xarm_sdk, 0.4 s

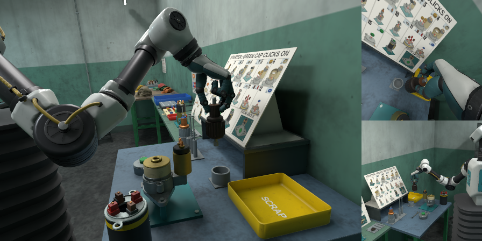R 485 -440 240, 0 0 -100, 87 -50 0, 19, tips 15 30 124, 23 64 125, 6 65 125, -11 43 56, -22 41 51. Base. Camera 56 -832 361, 60 75 -25, 77 -64 -7
arm.set_servo_cartesian([484.9, -439.7, 240.2, -179.9, 0.0, 60.3])
arm.set_gripper_position(170)
arm.move_thumb(15.2, 30.4, 124.2)
arm.move_index(23.3, 64.2, 125.0)
arm.move_middle(5.7, 64.9, 125.1)
arm.move_ring(-10.5, 42.6, 56.2)
arm.move_little(-22.0, 41.4, 51.3)
base.move(0.0, 0.0, 0.0)

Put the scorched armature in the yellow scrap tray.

arm.set_servo_cartesian([484.8, -439.8, 217.6, -179.9, 0.0, 60.3])
arm.set_gripper_position(39)
arm.move_thumb(17.2, 61.3, 111.2)
arm.move_index(21.1, 49.2, 119.8)
arm.move_middle(5.5, 48.8, 118.0)
arm.move_ring(-10.7, 42.8, 55.8)
arm.move_little(-21.7, 41.4, 51.4)
base.move(0.0, -0.1, 0.0)
